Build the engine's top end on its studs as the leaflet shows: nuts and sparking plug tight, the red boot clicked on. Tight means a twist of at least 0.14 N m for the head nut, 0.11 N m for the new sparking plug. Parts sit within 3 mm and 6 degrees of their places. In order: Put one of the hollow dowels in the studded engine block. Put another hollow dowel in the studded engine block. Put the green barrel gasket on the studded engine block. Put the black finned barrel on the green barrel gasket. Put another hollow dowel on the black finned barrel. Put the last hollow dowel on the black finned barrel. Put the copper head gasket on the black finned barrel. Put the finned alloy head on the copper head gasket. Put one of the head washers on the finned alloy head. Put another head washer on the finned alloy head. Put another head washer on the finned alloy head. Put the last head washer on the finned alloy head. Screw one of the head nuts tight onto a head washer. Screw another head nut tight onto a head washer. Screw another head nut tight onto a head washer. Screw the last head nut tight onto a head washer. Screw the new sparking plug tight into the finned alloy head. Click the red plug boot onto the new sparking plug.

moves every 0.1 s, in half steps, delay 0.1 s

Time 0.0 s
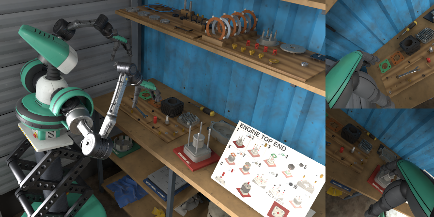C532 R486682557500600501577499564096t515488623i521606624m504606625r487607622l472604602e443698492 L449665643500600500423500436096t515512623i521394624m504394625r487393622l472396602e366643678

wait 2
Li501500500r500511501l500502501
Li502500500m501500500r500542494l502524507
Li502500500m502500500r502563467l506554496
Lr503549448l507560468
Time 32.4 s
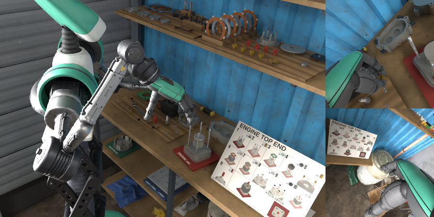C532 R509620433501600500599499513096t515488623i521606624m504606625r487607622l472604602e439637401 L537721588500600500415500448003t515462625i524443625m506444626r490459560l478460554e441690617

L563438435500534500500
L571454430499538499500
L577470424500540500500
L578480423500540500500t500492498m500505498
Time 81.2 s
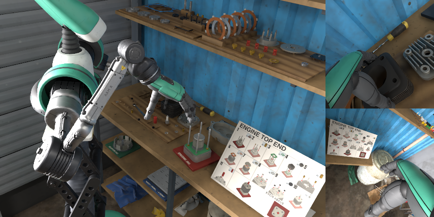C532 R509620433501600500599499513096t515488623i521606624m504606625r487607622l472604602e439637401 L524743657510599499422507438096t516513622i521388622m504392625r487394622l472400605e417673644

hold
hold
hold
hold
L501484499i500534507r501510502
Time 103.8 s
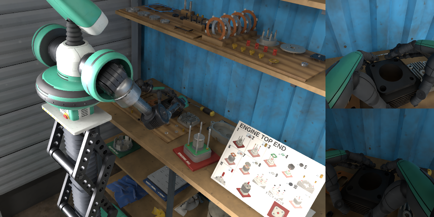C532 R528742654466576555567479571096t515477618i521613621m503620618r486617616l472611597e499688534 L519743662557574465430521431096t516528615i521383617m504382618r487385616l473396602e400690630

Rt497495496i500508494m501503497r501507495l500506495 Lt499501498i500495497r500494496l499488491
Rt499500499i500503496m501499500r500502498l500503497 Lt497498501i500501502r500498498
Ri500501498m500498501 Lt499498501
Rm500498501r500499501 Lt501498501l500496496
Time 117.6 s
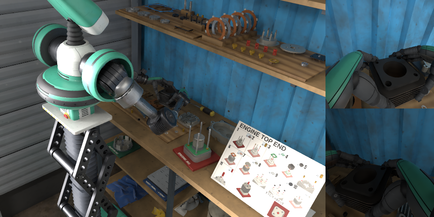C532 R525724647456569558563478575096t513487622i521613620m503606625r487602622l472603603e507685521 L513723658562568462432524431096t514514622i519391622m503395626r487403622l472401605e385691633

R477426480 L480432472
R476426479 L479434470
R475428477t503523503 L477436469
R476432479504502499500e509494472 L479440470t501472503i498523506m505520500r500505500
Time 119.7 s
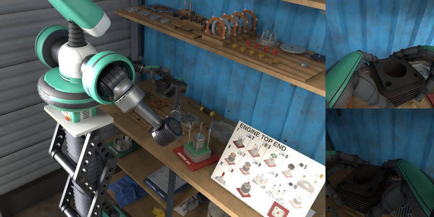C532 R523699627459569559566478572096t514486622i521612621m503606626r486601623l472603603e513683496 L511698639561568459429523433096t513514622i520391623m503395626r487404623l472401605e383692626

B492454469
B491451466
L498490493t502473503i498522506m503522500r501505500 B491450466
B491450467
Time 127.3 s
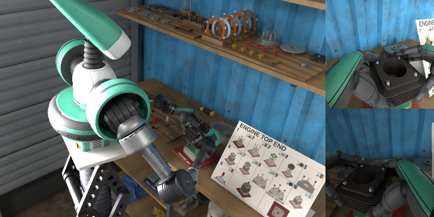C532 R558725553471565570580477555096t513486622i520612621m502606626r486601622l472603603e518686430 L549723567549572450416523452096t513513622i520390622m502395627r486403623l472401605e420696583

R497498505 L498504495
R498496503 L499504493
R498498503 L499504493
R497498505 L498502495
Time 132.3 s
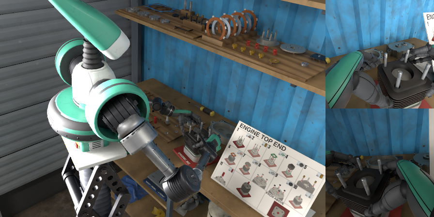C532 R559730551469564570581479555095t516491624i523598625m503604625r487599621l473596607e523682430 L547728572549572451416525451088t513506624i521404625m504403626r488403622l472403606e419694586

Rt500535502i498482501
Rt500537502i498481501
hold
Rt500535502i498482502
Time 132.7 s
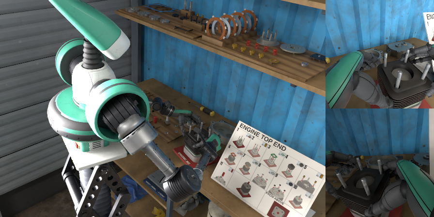C532 R559730551469564570581479555094t516491624i523597625m503604625r487599621l473596607e523682430 L547729572549572451416525451088t513506624i521404625m504403626r488403622l472403606e419694586

Rt500534503i498483502
Rt500533503
hold
Rt500535503
Ri498482502
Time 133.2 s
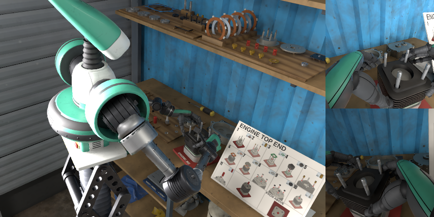C532 R560730551469564570581479555094t516491624i522597625m503604625r487598621l473596607e523682430 L547728572549572451416525451088t513507624i521404625m504403626r488403622l472403606e419694586

Rt500536502
Rt500537502i498481501
Rt501538502m501487501
hold
Rt500537502
Rt500535502i499482502m501488501
Rt500534502i499483502
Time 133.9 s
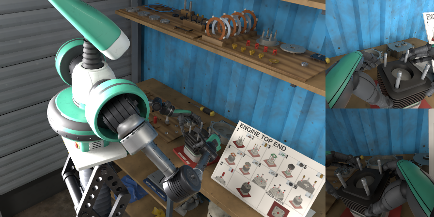C532 R559730551469564570581479555094t516492624i522597625m503604625r487598621l473596607e523682430 L547728572549572451416525451088t513506624i521404625m504403626r488403622l472403606e419694586

hold
Rt500533503
hold
Rm501489501
Rt500534503
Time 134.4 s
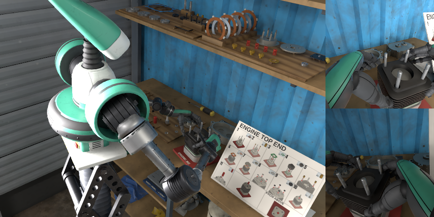C532 R559731551469564570581479555095t516491624i523597625m503604625r487598621l473596607e523682430 L547728572549572451416525451088t513506624i521404625m504403626r488403622l472403606e418694586

Rt500535503i498482502m501488501
Rt500536502
Rt500537502i498481502
Rt500539502m501487501
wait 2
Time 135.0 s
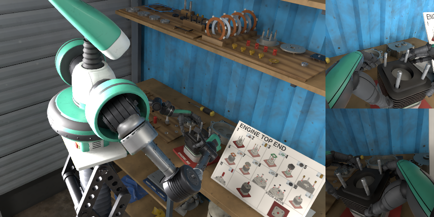C532 R559730551468564570581479555094t516491624i523597625m503604625r487598621l473596607e523682430 L547728572549572451416525451088t513506624i521404625m504403626r488403622l472403606e419694586

Ri498480501
Rt501540501
Ri498479501
Ri498480501
Rt500538502i498480502
Rt500537502i498481502
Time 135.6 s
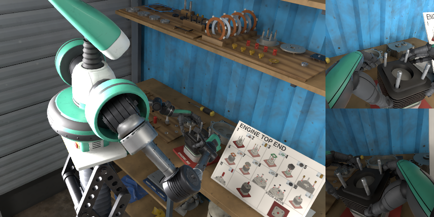C532 R559730551469564570581479555094t517492624i522598625m503605625r487599621l473596607e523682430 L547728572549572451416525451088t513506624i521404625m504403626r488403622l472403606e419694586

Rt499535502i498482502m501488500
hold
Rt500536502
Rt500535502m501488501
Rt499534503
Rt499533503i498483502
Rm501489501
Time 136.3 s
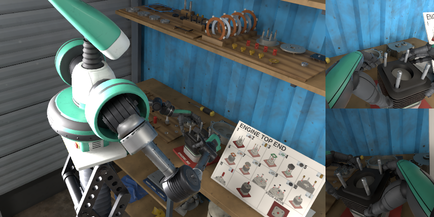C532 R559730551469564571581479555095t517491624i523598625m503604625r487599621l473596607e523682430 L547729572549572451416525451088t513506624i521404625m504403626r488403622l472403606e419694586

hold
Rt500536502i498482501m501488501
Rt500537502i498481501
hold
Rt500536502i498482502
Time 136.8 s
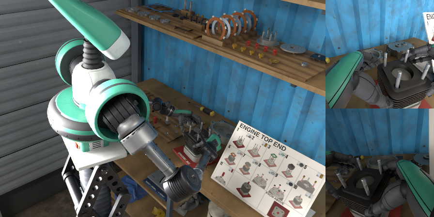C532 R559730551469564570581479555094t516491624i522597625m503604625r487599621l473596607e523682430 L547729572549572451416524451088t513506624i521404625m504403626r488403622l472403606e419694586

Rt500535502
Rt500534503i499483502m501488501
Rt500533503
hold
Rt500536503i498482502
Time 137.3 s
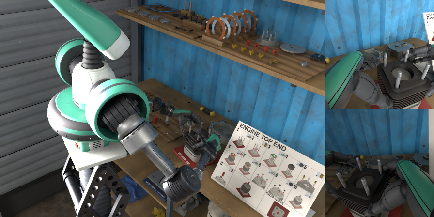C532 R559730551469564570581479555094t516491624i523597625m503604625r487598621l473596607e523682430 L547729572549572451416525451088t513506624i521404625m504403626r488403622l472403606e419694586

Rt500536502
Rr501496500l500499500 Lt502498500i500498500m500498499r500498500l500498499
Rt500517503i499494502m501494501r500501500l500502499 Lt502504500i500493500m500493500r500493500l500494497
Rt499500500i499504500m501500500r500504500l499506497 Lt502509497i500488497m500488498r500489498l499488493
Rt499498500i499504500m501503500r500506501l500507497 Lt502513494i500486494m500484495r500485495l499486491
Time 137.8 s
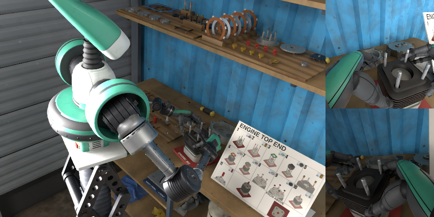C532 R560730551469564570581479555095t516491624i523598625m503604625r487598621l473594607e523682430 L547729572549572451416525451093t513508624i521400625m504400625r488400622l472402605e419694586

Rt500495498i499508498m501506498r500508499l500509495 Li500490495r500488495l500490493
Rt500491495i499511494m500510494r501513496l500510494 Li500492495r500493497
Ri499511494m500509494r501511495l499513492 Li500494496
Rm500504497 Li500495497
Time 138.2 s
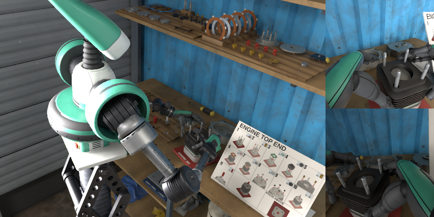C532 R559731551470564571581478555096t516484621i522608623m504612623r487609620l473602603e522683430 L548729572550572452417525451096t515521618i521390622m504385621r488384617l472389597e419695585

Li500496497
Rm500499501 Li500496497
Li500496497
Li500496497
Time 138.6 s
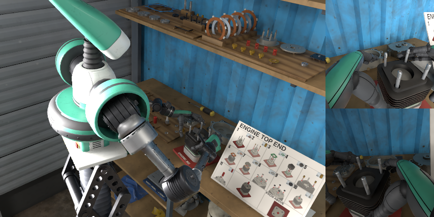C532 R560731552470564571581478554096t515479618i521615619m504616620r488616617l472611597e522683430 L548729572550572452417525451096t515521618i521389622m504384620r488384617l472389597e419695585

Li500496497
Li501496497
Li501496497
Li500496497
Li500496497
Li500496497
R500500500 Li500496497
Li500496497
Li500497497
Li501497497
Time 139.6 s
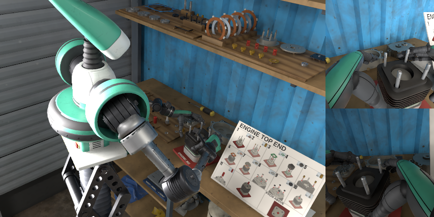C532 R560731551470564571581478554096t515479618i521615619m504616620r488616616l472611597e522683430 L548729572550572452417525451096t515521618i520389622m504384620r488384617l472389597e419695585

hold
hold
Li500498499
hold
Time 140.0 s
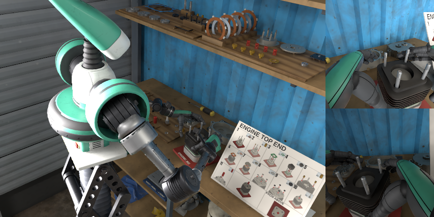C532 R560731551470564571581478554096t515479618i521615619m504616620r488616616l472611597e522683430 L548729572550572452417525451096t515521618i521385619m504384620r488384617l472389597e419695585

L499498502
hold
L499498502
L499498502
L499498502
L499498502
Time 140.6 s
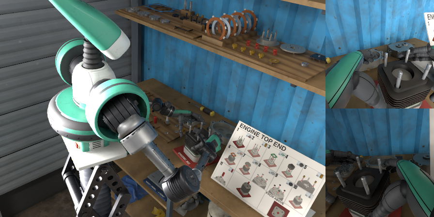C532 R560731551470564571581478554096t515479618i521615619m504616620r488616616l472611597e522683430 L548729573550572452417525451096t515521618i521385619m504384620r488384617l472389597e418695585

L497498501
R500498500 L496496502
R501494498 L496492507
R500488496 L493486512
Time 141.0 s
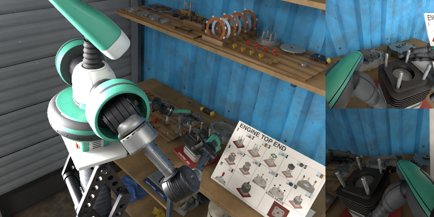C532 R560731551470564571581478554096t515479618i521615619m504616620r488616616l472611597e522683430 L547728573550572452417525451096t515521618i521385619m504384620r488384617l472389597e418694586

R501480494 L490480517501498503500i500502501m500501500r500502501l500501500
R500468491 L483472525503496506500t500496503i500506504m500506503r500506503l500507505
R500454488 L477462537506490513500r500506503
R494444483500502500500 L472458549513484521500i500507504m500505503r500505503l499503502
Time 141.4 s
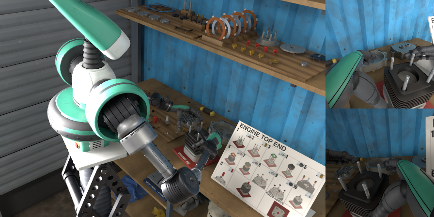C532 R560726550470564571581478554096t515479618i521615619m504616620r488616616l472611597e522683428 L544723578549574454417523449096t515519619i521388621m504388622r488388619l473394601e416693587

R486438476498504499500 L468460556517478530500t500495503m500505503r500504502
R473438462496510495500 L466466564520474537500t500495502
R462440449492518491500 L465476570523472541500t500492502i500505501m500502500
R457454430487528486500 L466490573525470542500t500498501i500501500m500501500
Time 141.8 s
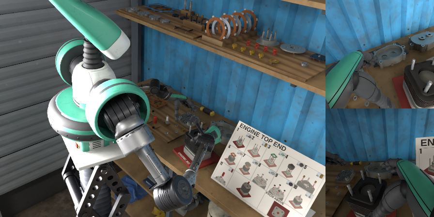C532 R556713544475566571583477551096t515479618i521615619m504616620r488616616l472611597e516684421 L537717591537589471422512438096t515514622i521394624m504394625r488393621l472397603e415692589

R461472411485536482500 L467504575526468543500i500499500
R475490398483538481500 L468514572525470542500
R495506391484536484500 L475516564520474537500
R512520390487530486500 L482514547515480529500
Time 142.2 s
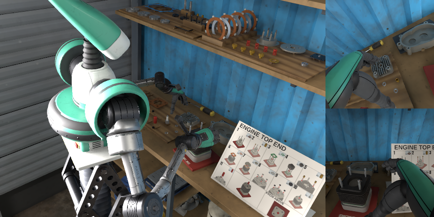C532 R550709522505576565591470529096t515479618i521615619m504616620r488616616l472611597e488689407 L529719608510599495437502423096t515513623i521394624m504394625r488393621l472397603e424689593

R526530389488524489500 L488510533511486520500m500499500
R535534386490520490500 L494506519507492511500
R537534386490520490500
R534532395491518492500
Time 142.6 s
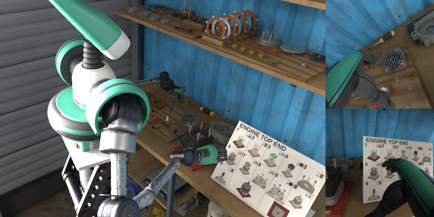C532 R557714501519579559592464518096t515479618i521615619m504616620r488616616l472611597e477685399 L527720613501600500442501418096t515513623i521394624m504393625r488393621l472397603e427688593

R529530408492516493500
R523524430494512494500
R515516453496510495500
R508508474497506498500
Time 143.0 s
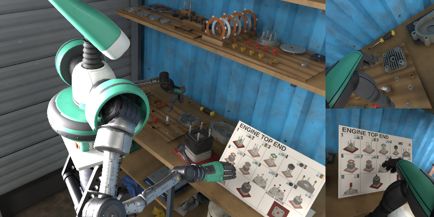C532 R563719482530580552591460509096t515479618i521615619m504616620r488616616l472611597e466681396 L527720613501600500442501418096t515513623i521394624m504393625r488393621l472397603e427688593

R503504490
hold
hold
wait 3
R499500502 L499500502
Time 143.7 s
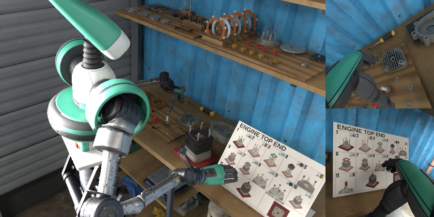C532 R564720481530581551591460509096t515479618i521615619m504616620r488616616l472611597e466681396 L527720613501600500442501418096t515513623i521394624m504393625r488393621l472397603e427688593

hold
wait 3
Li501500500m501500500r500510502l500501501
Li502500500r500537496l502523506
Lm502500500r501561471l506553496
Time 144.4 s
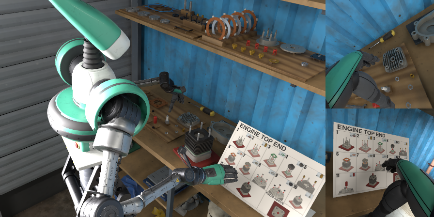C532 R564720481530581551591460509096t515479618i521615619m504616620r488616616l472611597e465681396 L527720614501600500442501418096t515513623i522395624m504393625r488400622l472399604e427688593

Lm502500500r502552447l507560467
Lr502525453l504536455
Li501498499r501504479
Ll500500487
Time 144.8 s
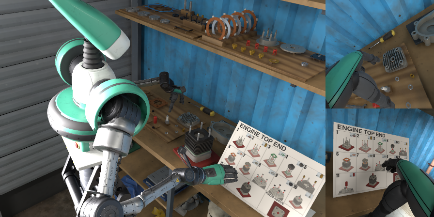C532 R564720481530581551591460509096t515479618i521615619m504616620r488616616l472611597e465681396 L527720614501600500442501418096t515513623i523396625m506393625r490460573l479462576e427688593

Lr500500498l501500497
Ll501500498 B499502496
Ll501500498 B494508483
Lr500500498l500500498 B489516466
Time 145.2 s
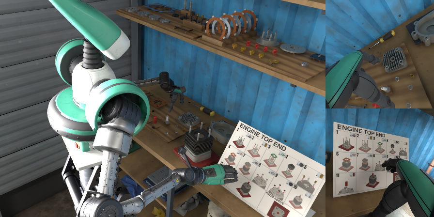C532 R563720480531581551591460508096t515479618i521615619m504616620r488616616l472611597e462681396 L528720613501600501441501419096t515513623i524398626m506393625r490460568l479462562e428688594

L493498501500500500500 B484523451
B481529439
L494498504l500499499 B479532432
B479533430
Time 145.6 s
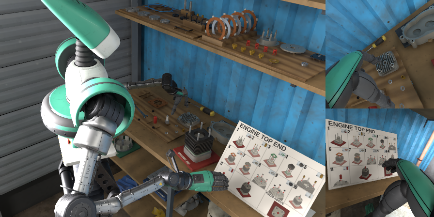C532 R548720468538581545592460494096t515479618i521615619m504616620r488616616l472611597e433681401 L533720605500600501430501429096t515513623i524398626m506393625r490460566l479462561e432688602

B480531434
B483527442
B486521455
B491513470
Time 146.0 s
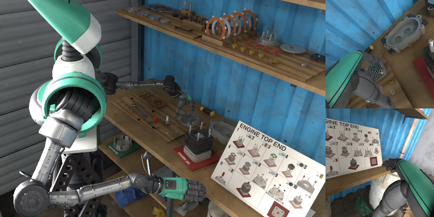C532 R530719459545581538589460479096t515479618i521615619m504616620r488616616l472611597e410681409 L537720596501600500419501441096t515513623i524398626m506393625r490460566l479461560e437688608

B496506487
R505502495
hold
hold
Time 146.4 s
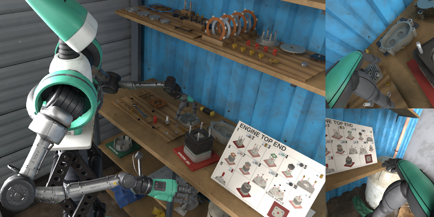C532 R524719456547581536588460474096t515479618i521615619m504616620r488616616l472611597e401681413 L539720592501600500416501446096t515513623i524398626m506393625r490460566l479461560e440688610

hold
hold
hold
hold
